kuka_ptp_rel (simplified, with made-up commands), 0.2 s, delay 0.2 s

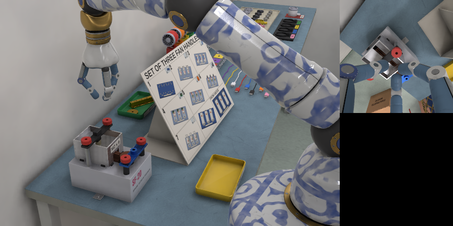R joints -16 52 -37 61 28 76 135, 650 -19 235, -1 -2 -100, -88 -48 1, 14, tips 0 -22 143, 10 6 141, -10 6 141. Torso joints 589. Base. Camera -33 666 714, 50 -72 -49, -82 -57 0

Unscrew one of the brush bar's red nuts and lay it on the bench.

PTP_REL {A1 -1.19, A2 1.42, A3 -2.13, A4 0.93, A5 2.31, A6 -0.92, A7 12.86}
GRIP(32.8)
SET_thumb({thumb_x 0.0, thumb_y -4.8, thumb_z 1.7})
SET_index({index_x 8.4, index_y 4.0, index_z 3.4})
SET_middle({middle_x -8.4, middle_y 3.9, middle_z 3.4})
